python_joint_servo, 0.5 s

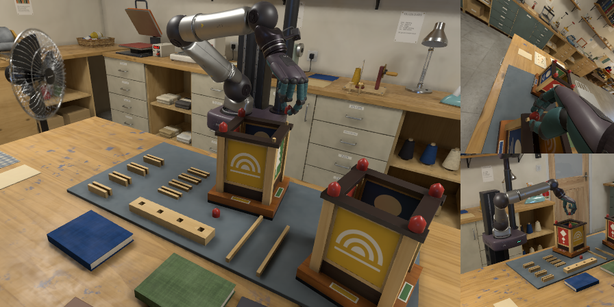R joints 18 51 100 85 -55 64 8, 439 360 256, -1 0 -100, 38 92 -1, 12, tips 15 32 124, 23 60 125, 6 59 126, -10 42 57, -22 42 52. Torso joints 614. Base. Camera 1188 607 493, -79 -44 -44, -50 86 5
arm.servo_j([0.312, 0.883, 1.737, 1.491, -0.967, 1.113, 0.138])
arm.gripper.move(0.012)
arm.move_thumb(0.015, 0.032, 0.124)
arm.move_index(0.023, 0.060, 0.125)
arm.move_middle(0.006, 0.059, 0.126)
arm.move_ring(-0.010, 0.042, 0.057)
arm.move_little(-0.022, 0.042, 0.052)
torso.move(0.614)
base.move(0.000, 0.000, 0.000)

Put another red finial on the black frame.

arm.servo_j([0.319, 0.888, 1.720, 1.528, -0.983, 1.075, 0.152])
arm.gripper.move(0.000)
arm.move_thumb(0.015, 0.039, 0.122)
arm.move_index(0.023, 0.057, 0.125)
arm.move_middle(0.006, 0.055, 0.124)
arm.move_ring(-0.010, 0.043, 0.057)
arm.move_little(-0.021, 0.041, 0.053)
